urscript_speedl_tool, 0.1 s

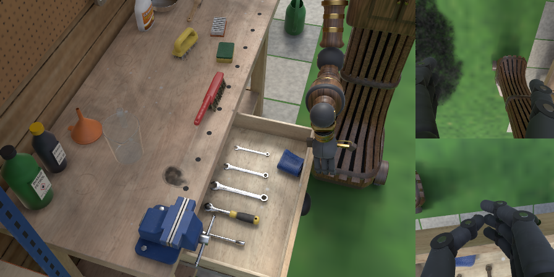R 342 1218 826, 19 97 -18, -34 -11 -93, 0, tips 0 -9 145, 23 4 147, 0 6 147, -23 4 147. L 860 896 853, 0 100 0, -95 0 32, 126, tips 0 76 145, 23 -74 147, 0 -74 147, -23 -74 147. Camera 1350, -4 78 62, 100 5 0

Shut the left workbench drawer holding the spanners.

speedl(in_tool([-0.026, -0.010, 0.124, 0.10, -0.12, 0.01]), a=5) # right
rq_move(255) # right
set_thumb([0.000, -0.017, 0.007]) # right
set_index([0.000, 0.000, 0.000]) # right
set_middle([0.000, 0.000, 0.000]) # right
set_ring([0.000, 0.000, 0.000]) # right
speedl(in_tool([0.000, 0.000, 0.000, 0.00, 0.00, 0.00]), a=5) # left
rq_move(0) # left
set_thumb([0.000, 0.000, 0.000]) # left
set_index([0.000, 0.000, 0.000]) # left
set_middle([0.000, 0.000, 0.000]) # left
set_ring([0.000, 0.000, 0.000]) # left
